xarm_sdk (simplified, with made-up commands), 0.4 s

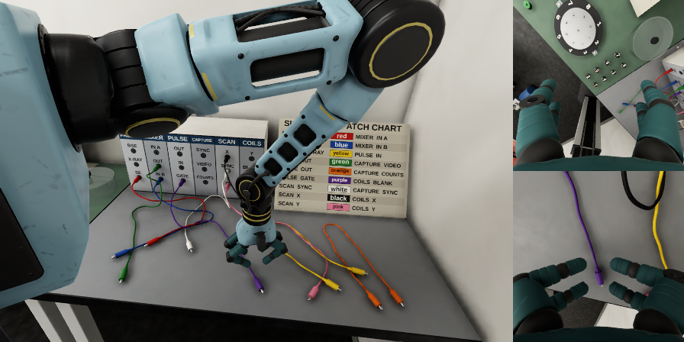R 117 -420 42, 3 -1 -100, -29 -96 0, 26, tips 19 -21 109, 19 21 109, -19 21 109, -19 -21 109. L 547 106 361, 0 0 -100, 29 -96 0, 112, tips 19 66 131, 19 -66 131, -19 -66 131, -19 66 131. Base. Camera -256 -198 520, 76 -44 -48, -49 -87 3
right.set_servo_cartesian([117.3, -419.6, 42.0, 179.9, -2.0, -16.7])
right.set_gripper_position(197)
right.move_thumb(18.6, -20.9, 109.2)
right.move_index(18.6, 21.1, 109.2)
right.move_middle(-18.6, 21.4, 108.9)
right.move_ring(-18.6, -21.2, 109.0)
left.set_servo_cartesian([546.9, 106.3, 361.1, -180.0, 0.2, 17.0])
left.set_gripper_position(850)
left.move_thumb(18.6, 66.1, 131.0)
left.move_index(18.6, -66.1, 131.0)
left.move_middle(-18.6, -66.1, 131.0)
left.move_ring(-18.6, 66.1, 131.0)
base.move(0.0, 0.0, 0.0)

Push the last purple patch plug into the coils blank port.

right.set_servo_cartesian([105.6, -412.1, 22.5, 179.9, -2.0, -5.7])
right.set_gripper_position(201)
right.move_thumb(18.6, -21.1, 109.2)
right.move_index(18.6, 21.3, 108.8)
right.move_middle(-18.6, 22.2, 108.9)
right.move_ring(-18.6, -22.0, 109.0)
left.set_servo_cartesian([546.9, 106.2, 361.4, -180.0, 0.2, 17.0])
